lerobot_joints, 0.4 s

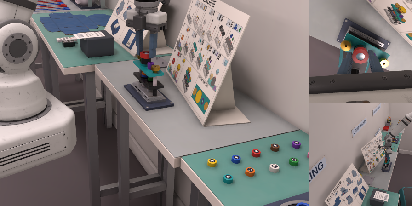R joints -5 16 124 -1 40 168, 472 36 136, 0 -1 -100, 30 -95 1, 35. Torso joints 471. Base. Camera -191 -827 481, 57 70 -42, 78 -62 2
{"j1.pos": -5.2, "j2.pos": 15.6, "j3.pos": 123.9, "j4.pos": -0.8, "j5.pos": 40.3, "j6.pos": 168.2, "grip.pos": 32, "t1.pos": 471.2, "forward.pos": 0.0, "left.pos": 0.0, "turn_left.pos": 0.0}

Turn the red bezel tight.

{"j1.pos": -5.2, "j2.pos": 15.6, "j3.pos": 123.9, "j4.pos": -0.8, "j5.pos": 40.3, "j6.pos": 168.2, "grip.pos": 45, "t1.pos": 471.2, "forward.pos": -0.1, "left.pos": 0.0, "turn_left.pos": 0.0}
